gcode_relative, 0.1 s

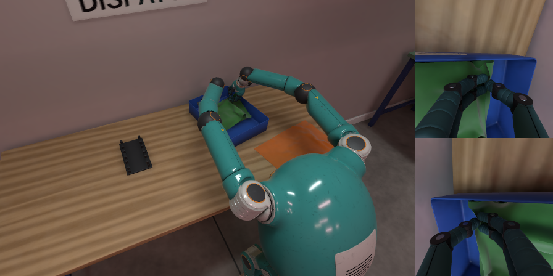R 757 -133 70, 40 4 -92, -91 -12 -40, 0, tips 0 -16 144, 12 -3 146, -12 -3 145. L 734 52 73, 39 5 -92, 91 12 40, 0, tips 0 10 145, 12 -2 146, -12 -2 146. Base. Camera -227 548 977, 61 -32 -72, -46 -89 1

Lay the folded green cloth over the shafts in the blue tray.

T1 G91 G1 X-0.1 Y0.3 Z0.7
T1 M100 (thumb) 0.0 -1.0 0.8
T1 M100 (index) 0.0 2.9 0.9
T1 M100 (middle) 0.0 1.8 0.1
T2 G91 G1 X0.0 Y0.0 Z0.0 A0.0 B0.0 C0.0 S0.2
T2 M100 (thumb) 0.0 2.1 0.5
T2 M100 (index) 0.0 -2.7 1.2
T2 M100 (middle) 0.0 -2.6 1.0
